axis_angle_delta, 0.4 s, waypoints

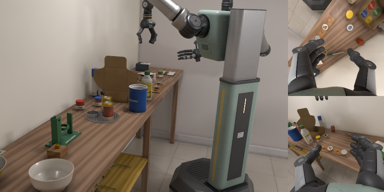R 454 -7 224, 30 93 -20, 95 -31 0, 78, tips 0 -49 145, 23 47 146, 0 47 147, -23 47 146. L 476 280 339, 0 0 -100, 7 100 0, 61, tips 0 40 145, 23 -39 146, 0 -39 147, -23 -39 146. Base. Camera -1315 1305 590, 83 -47 -29, -49 -87 4

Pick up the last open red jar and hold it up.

right position: 0.0 0.0 0.0; rotation: -0.29 -0.96 -0.03 0.1; gripper: 7.9; thumb: 0.0 -0.1 0.0; index: 0.0 0.0 0.0; middle: 0.0 0.0 0.0; ring: 0.0 0.0 0.0
left position: 0.0 0.0 0.0; rotation: -0.62 -0.79 -0.04 0.1; gripper: 6.1; thumb: 0.0 0.0 0.0; index: 0.0 0.0 0.0; middle: 0.0 -0.1 0.0; ring: 0.0 0.0 0.0
base: 5.5 -5.3 0.1
